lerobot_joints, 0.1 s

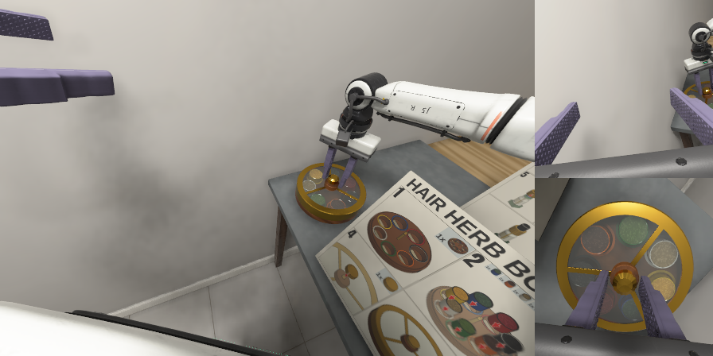R joints 94 17 -102 65 -82 82 -101, 568 -113 89, 0 -1 -100, 53 85 -1, 43. L joints 26 60 49 143 -84 94 10, 361 293 449, 88 -38 -29, -45 -85 -25, 128. Torso joints 399. Base. Camera 148 14 517, 66 12 -74, 18 -98 0
{"right_j1.pos": 93.8, "right_j2.pos": 17.3, "right_j3.pos": -102.3, "right_j4.pos": 65.2, "right_j5.pos": -82.1, "right_j6.pos": 81.8, "right_j7.pos": -101.3, "right_grip.pos": 34, "left_j1.pos": 25.7, "left_j2.pos": 60.2, "left_j3.pos": 48.7, "left_j4.pos": 143.4, "left_j5.pos": -83.9, "left_j6.pos": 93.7, "left_j7.pos": 10.3, "left_grip.pos": 100, "t1.pos": 398.9, "forward.pos": 0.0, "left.pos": 0.0, "turn_left.pos": 0.0}

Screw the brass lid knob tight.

{"right_j1.pos": 93.1, "right_j2.pos": 17.6, "right_j3.pos": -100.9, "right_j4.pos": 65.6, "right_j5.pos": -83.4, "right_j6.pos": 82.4, "right_j7.pos": -129.9, "right_grip.pos": 34, "left_j1.pos": 25.7, "left_j2.pos": 60.3, "left_j3.pos": 48.7, "left_j4.pos": 143.4, "left_j5.pos": -83.9, "left_j6.pos": 93.7, "left_j7.pos": 10.3, "left_grip.pos": 100, "t1.pos": 398.8, "forward.pos": 0.0, "left.pos": 0.0, "turn_left.pos": 0.0}
